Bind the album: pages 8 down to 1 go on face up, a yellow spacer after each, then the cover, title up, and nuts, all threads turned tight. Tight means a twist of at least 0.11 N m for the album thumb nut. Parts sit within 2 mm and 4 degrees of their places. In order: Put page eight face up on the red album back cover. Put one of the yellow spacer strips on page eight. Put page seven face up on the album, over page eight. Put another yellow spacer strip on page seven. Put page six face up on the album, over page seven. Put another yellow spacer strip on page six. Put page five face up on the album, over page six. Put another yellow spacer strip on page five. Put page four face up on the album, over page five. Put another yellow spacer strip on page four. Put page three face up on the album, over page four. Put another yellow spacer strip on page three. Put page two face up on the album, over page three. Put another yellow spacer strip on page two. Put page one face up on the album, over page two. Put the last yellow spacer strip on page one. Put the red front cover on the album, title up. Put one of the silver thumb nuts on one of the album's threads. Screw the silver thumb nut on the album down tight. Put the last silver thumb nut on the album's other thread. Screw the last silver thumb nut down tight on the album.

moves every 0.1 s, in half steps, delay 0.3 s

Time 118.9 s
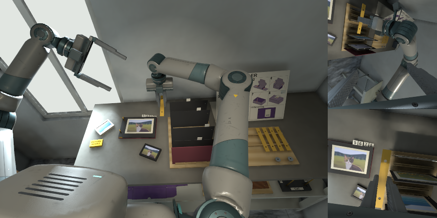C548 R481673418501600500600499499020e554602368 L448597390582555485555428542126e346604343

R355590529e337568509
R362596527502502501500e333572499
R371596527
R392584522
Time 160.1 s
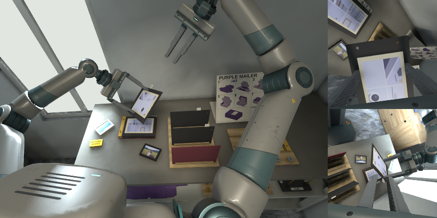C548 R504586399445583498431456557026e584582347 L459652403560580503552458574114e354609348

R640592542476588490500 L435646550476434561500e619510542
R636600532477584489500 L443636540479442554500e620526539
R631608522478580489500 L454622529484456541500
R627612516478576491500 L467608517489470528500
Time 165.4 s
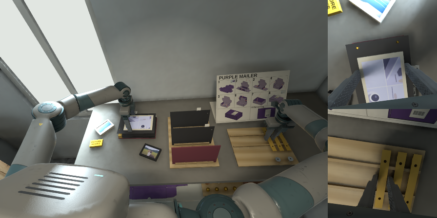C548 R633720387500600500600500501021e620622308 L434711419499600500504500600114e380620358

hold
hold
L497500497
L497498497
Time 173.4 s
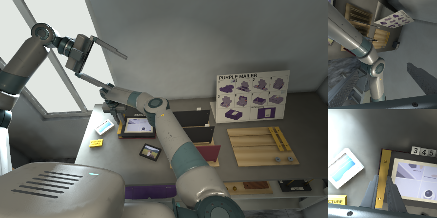C548 R418712420500600500600500496020e484630367 L448597390583555485555428542126e345600343

hold
hold
R503498497500500500510
R503498497500500500506
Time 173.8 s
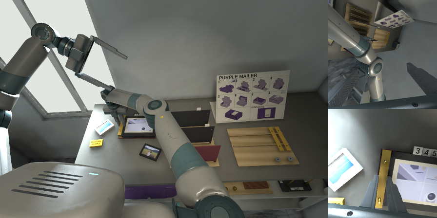C548 R418715420500600500600500496020e483632367 L448597390583555485555428542126e345600343

hold
hold
R501492496
R501472496
R506446496500498500500
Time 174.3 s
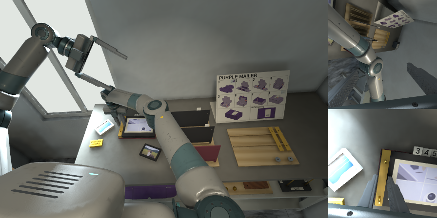C548 R418715420500600500600500496026e483632367 L448597390583555485555428542126e345600343

R525424497498484499500
R548414499496466499500
R582412500493442495500
R608412499490422492500e577448528
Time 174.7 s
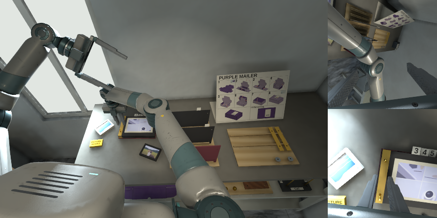C548 R418711420500600500600500497026e484630367 L448597390583555485555428542126e345600343

R627408499487410490500e587442526
R637402496485406490500
R642400494485406490500
R646400491487410490500
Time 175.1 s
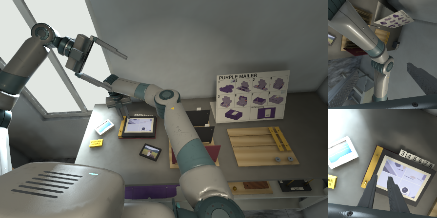C548 R432696420504600497594497533026e499620372 L448597390583555485555428542126e345600343

R650406490487414490500
R653412489487416490500e610448500 L503498497
R657422489489420489500e614448493
R661432488489424489500e619454487
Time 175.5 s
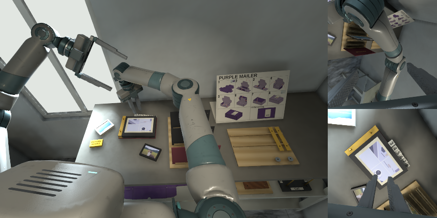C548 R451682419511599494571497571026e512613374 L448597390583555485555428542126e344600342

R667446486488430491500e626464481
R669462485490438492497
R669478485492446493500
R659494483493454495500
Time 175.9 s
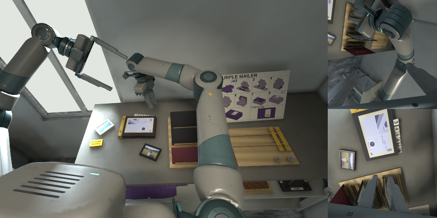C548 R479669417519598495530499595026e537603373 L448597390583555485555428542126e345600342

R626516485493468495500
R588532489495480496500
R546532492
R521520495
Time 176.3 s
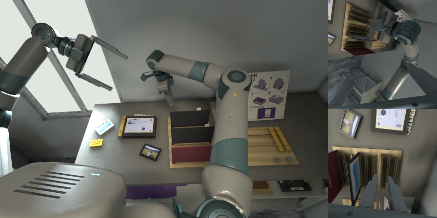C548 R501667415523597497505502600023e553602369 L449597390582555485555428542126e345600342

hold
hold
hold
hold
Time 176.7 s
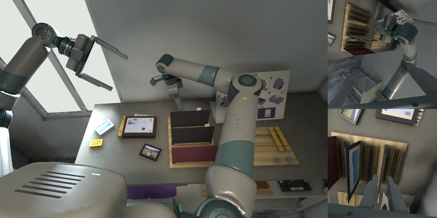C548 R510672414524597496499504600023e562605366 L449597390582555485555428542126e345600343

hold
R496498499
hold
R496498499
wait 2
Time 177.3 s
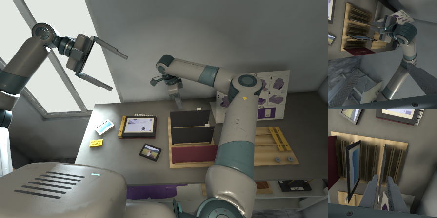C548 R510672414524597496499504600023e562605366 L449597390582555485555428542126e345600343

hold
R505524498497498501500
R512550498
R519578497496498500500
R521590495
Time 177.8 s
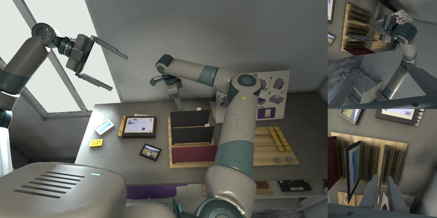C548 R509672414524597496499504600023e562605366 L449597390582555485555428542126e345600343

R522590494
R519580495
R515552495
R508528497
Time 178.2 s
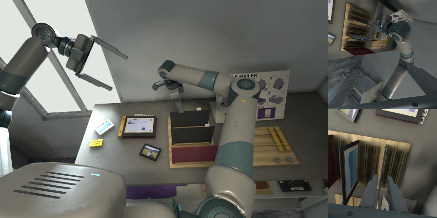C548 R511682414524597495498506600023e563610366 L449597390582555485555428542126e345600343

hold
R499502497500500500477
R499498497
hold
